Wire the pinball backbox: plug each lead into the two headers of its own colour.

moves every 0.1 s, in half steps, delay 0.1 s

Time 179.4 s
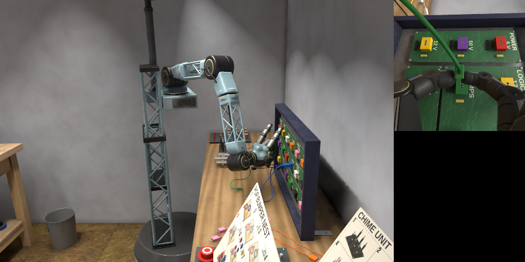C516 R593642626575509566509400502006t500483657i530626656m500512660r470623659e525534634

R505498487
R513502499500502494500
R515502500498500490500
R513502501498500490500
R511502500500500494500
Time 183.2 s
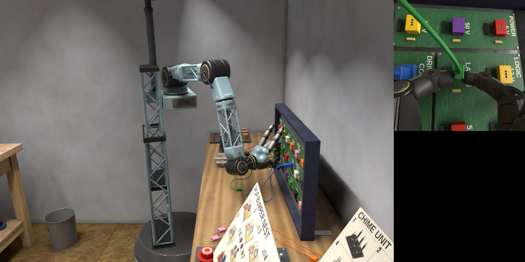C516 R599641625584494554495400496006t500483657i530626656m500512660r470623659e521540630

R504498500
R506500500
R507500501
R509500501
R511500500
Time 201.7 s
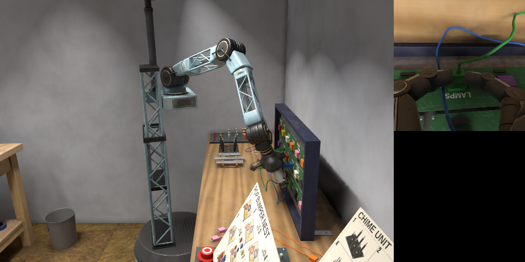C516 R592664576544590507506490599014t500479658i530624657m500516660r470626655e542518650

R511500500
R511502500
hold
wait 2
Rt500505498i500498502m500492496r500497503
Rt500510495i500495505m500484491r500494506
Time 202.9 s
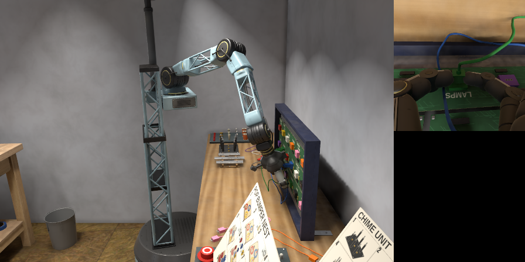C516 R593664576544590506506490599013t500480657i530614665m500516659r470615665e542519650

Ri500492505r500492505
Ri500492505r500493505
Ri500492505r500496503
Ri500492505r500495503
Ri500509494r500507495
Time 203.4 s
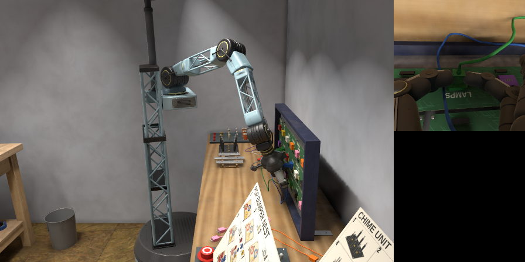C516 R592664576544590507505490599013t500480657i530602673m500516659r470610669e542519650

Ri500521486r500516487
Rr500515488
Ri500516487r500516486
Rr500509492
Rr500504496
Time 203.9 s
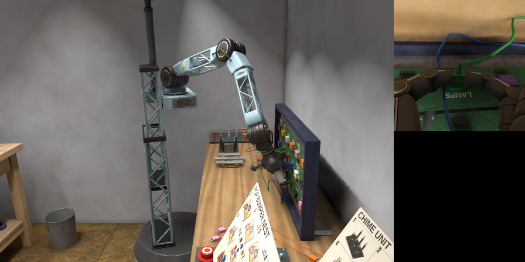C516 R592664576544590506505490599013t500480657i530621660m500516659r470623658e542518650

Rr500499501
hold
hold
hold
R511500500502498499500
R515502500
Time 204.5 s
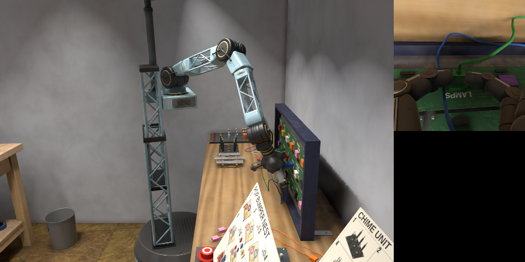C516 R592664576544590506506490599013t500480657i530622659m500516659r470625657e542519650

R520502500500496500500
R523502499
R528504499
R528504499
hold
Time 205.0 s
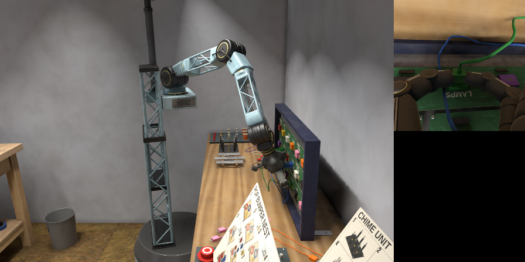C516 R594664576544590507504491599013t500480657i530622659m500517659r470624657e543520650

hold
Rr500499501
Rr500496503
Rt500503500m500482491r500499501
R509502501t500495501m500507501r500500499
R500500500501500502500t500490502m500512501r500501499
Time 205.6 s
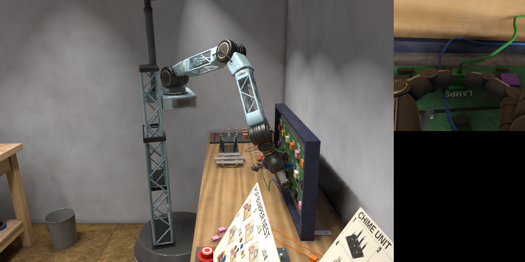C516 R594664576544590507503491600014t500479657i530622659m500516659r470624658e543520650

R498500501t500491502m500514501r500502498
R496500502t500492501m500508501r500503497
R494498500t500495500m500501500r500504496
R487494499m500497500r500504496
R469484498r500502498
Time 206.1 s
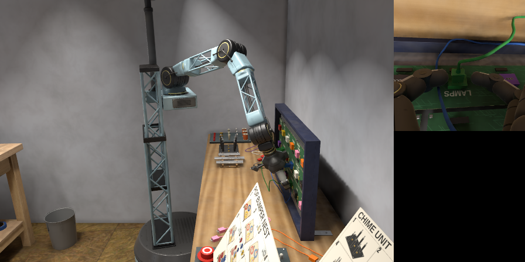C516 R594663576543590507503491600035t500470658i530622659m500528660r470624658e543519650

R451476501t500501500
R432472503t500503500e464454491
R418476506t500504500
R403480506
R394486512
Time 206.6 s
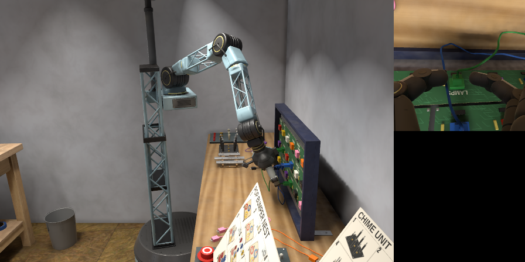C516 R578658576543590507503491600031t500471658i530622659m500526660r470624658e534509648

R396490520500498500500
R404488534500494500500
R421488559501488502500e461454501
R439484582501482502500
R453482600501476502500
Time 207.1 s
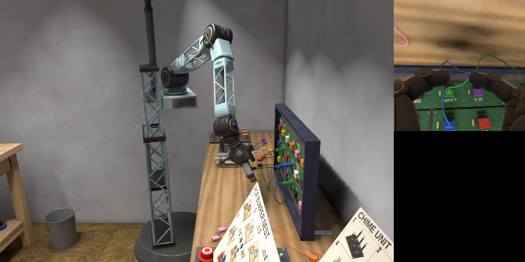C516 R554655586543590509498491600030t500472658i530622659m500526660r470624658e523497647

R459482608501474502500
R469486613503474501500
R481488614503474501500e494456526
R497490616503474501500
R509490618501474502500
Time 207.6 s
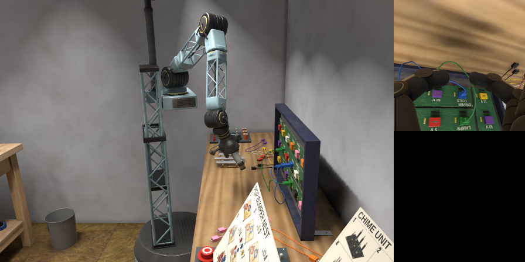C516 R546651614540590517477492597030t500472658i530622659m500526660r470624658e521484654

R514494620501474502500
R516492619500474500500
R515492617502476499500e508472536
R515492617503476501500e510474535
R515492617503474501500
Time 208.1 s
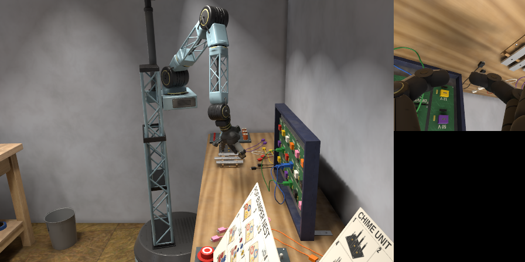C516 R549649644536590525456492590030t500472658i530622659m500526660r470624658e523476664

R518492616501474502500
R526496613500474500500
R537496608500476500500
R552500604502476499500
R562500600503474501500
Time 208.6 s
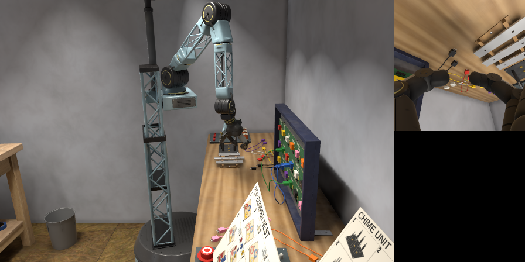C516 R556648673529590532438492578030t500472658i530622659m500526660r470624658e530472674

R567502598500474500500e544500549
R569502597500476500500e543500549
R566502596500476500500
R566500596500476500500
R569500597500476500500
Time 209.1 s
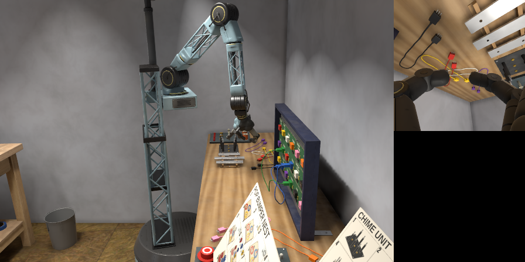C516 R573648697521590538422492562030t500472658i530622659m500526660r470624658e542472688

R567502598500476500500
R567502598502474499500
R567502598501476497500
R569500597499476498500
R567500598499476498500
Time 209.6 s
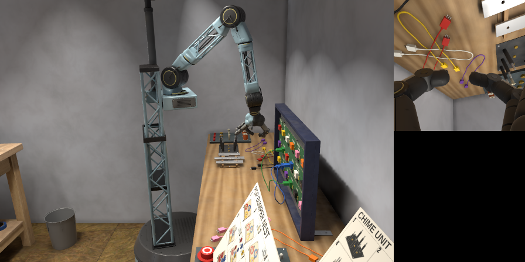C516 R590649722512590541411492544030t500472658i530622659m500526660r470624658e554475707

R569502597500476500500
R566506594500476500500e538522569
R557516584500476500500e537530558
R544532573501476497500e539540546
R525558555501476497500e546558531
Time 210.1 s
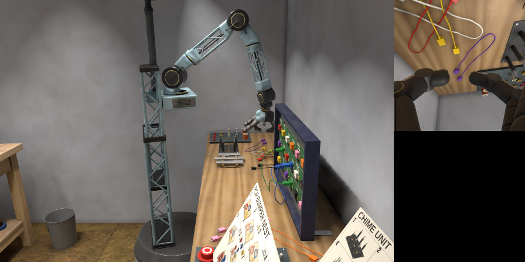C516 R606651746503590543403492523030t500472658i530622659m500526660r470624658e565482725

R513576540501476497500e549570512
R504588529499476498500e549580503
R500592526499476498500e546582502
R499584524500480500500
R499572518500486500500
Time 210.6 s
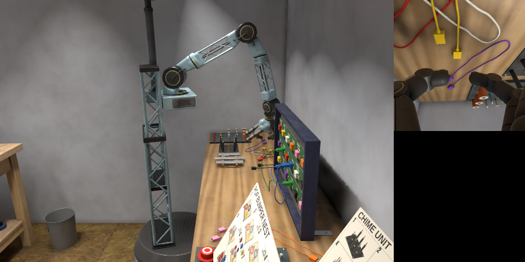C516 R608672755494590542400492502030t500472658i530622659m500526660r470624658e577501728

R499546509499492498500
R497526503499496498500
hold
R500502500
hold
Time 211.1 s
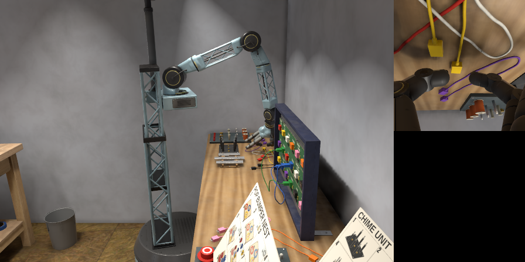C516 R608681757492590542400493496030t500472658i530622659m500526660r470624658e580507728

hold
R500506504500504500500
R501516508500510500500
R501524513500512500500
R503524512501512497500
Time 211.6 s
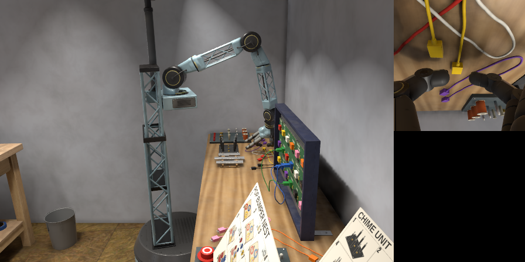C516 R609683758494590542400493501030t500472658i530622659m500526660r470624658e580509727

R502522510
R500520506500504500500
R500514506
R500510504
R499506503
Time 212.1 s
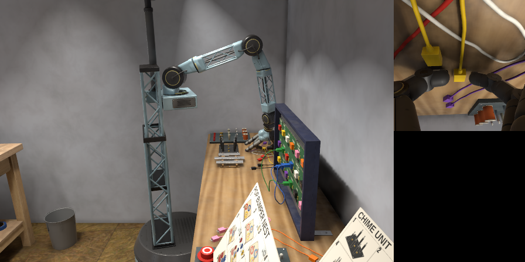C516 R609688760496590543400493505030t500472658i530622659m500526660r470624658e582513726

Ri500504496
Ri500505495
hold
Rt500501500i500503497m500498500r500501499
Rt500504500i500501499m500495500
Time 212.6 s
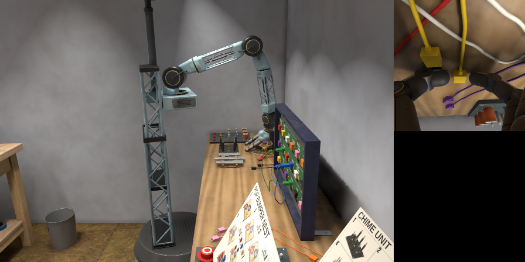C516 R609688761496590543400493505029t500473658i530624658m500526660r470624658e582514727

Rt500505500m500495500
Rm500495500
Rt500504500m500495500
Rm500495500
Rt500503500m500495500
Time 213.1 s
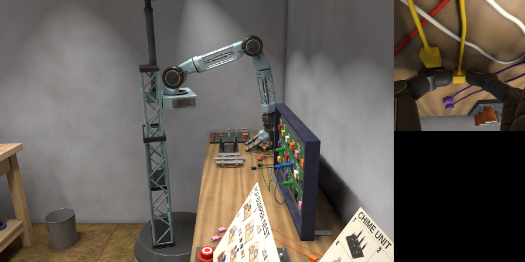C516 R609688761496590543400493505018t500478658i530623658m500519660r470623659e582514727

Rt500500499i500501499m500497499
Rt500503498i500497502m500494497r500498502
Ri500493506m500493497r500494505
Ri500491507m500494497r500492506
Ri500491507r500493505
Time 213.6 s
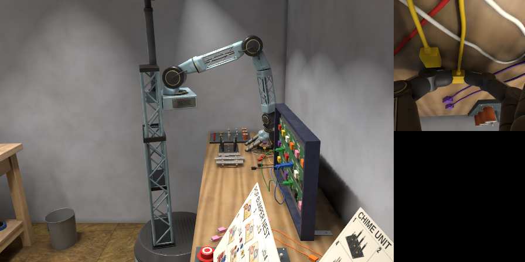C516 R609688760495590543400492505016t500478658i530622660m500517660r470618663e582514727

Ri500491507r500496503
Ri500492507
hold
R504504500
Rt500504498i500492506r500502499
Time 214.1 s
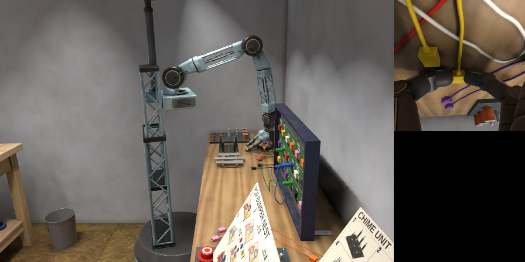C516 R609688760494590542401491505016t500478658i530620662m500517660r470610669e582514728

R502502499m500493497
R502498499t500508497i500492506m500488494r500502498
R502492499t500510495m500483491r500500499
R503480501t500511495i500492506r500497502
R501466502i500492506m500483491r500492505
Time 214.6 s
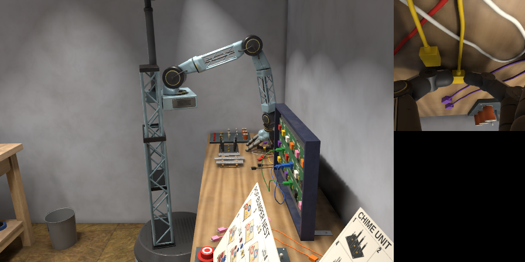C516 R609687760495590542400492505014t500479658i530616664m500516660r470610668e581512728

R500448500i500492505r500492505e482454493
R497440499i500493505r500495503
R494436496r500496502
R486440493i500495503
R471448484i500501499r500497501
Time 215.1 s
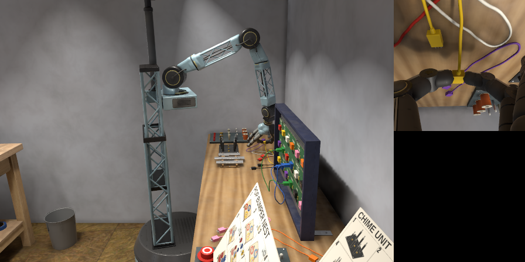C516 R608673760496590543400493505014t500479658i530606671m500516660r470602673e576499728

R455458471r500497501
R440466460i500499500r500497501
R429472456r500496502
R424474454i500495502r500496502
R423474452i500495502e462466440
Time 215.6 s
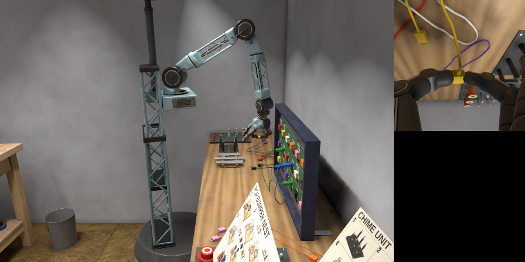C516 R594664752497590543400494505014t500479658i530603673m500516660r470597675e568488718

R431468449500502500500i500495502e459464444
R443460446500504500500i500494503e456458458
R461448445501508502500e453448476
R475440441501512502500e450444489
R486430436501516502500e445438499
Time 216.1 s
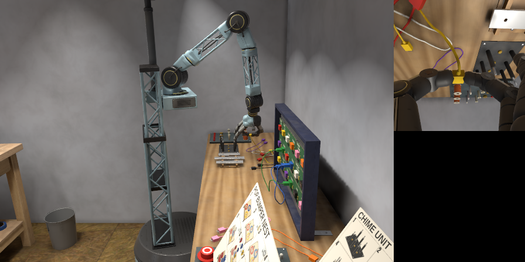C516 R580653738499590543401494510014t500479658i530596676m500516660r470595676e555476708

R490426435501516502500
R493424438501516502500
R495426437500516500500
R499424440500516500500
R500422444501516502500
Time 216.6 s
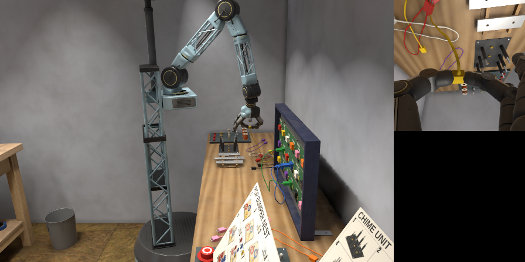C516 R578634722505590543403494524014t500479658i530595676m500516660r470595676e540461709

R510420457501516502500
R519418468501518502500
R528412479500518500500
R534410483500516500500e443458530
R538408488500516500500
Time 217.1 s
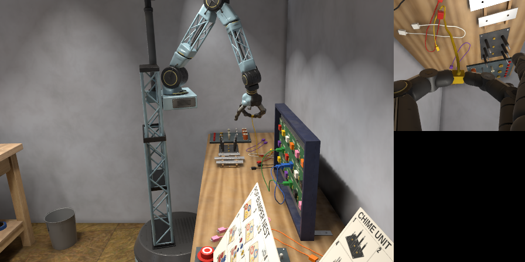C516 R582613712511590542408493539014t500479658i530595676m500516660r470595676e526449717

R538410486500516500500
R537410489502516499500
R533412490502516499500
R527414491500518500500
R521418493500518500500
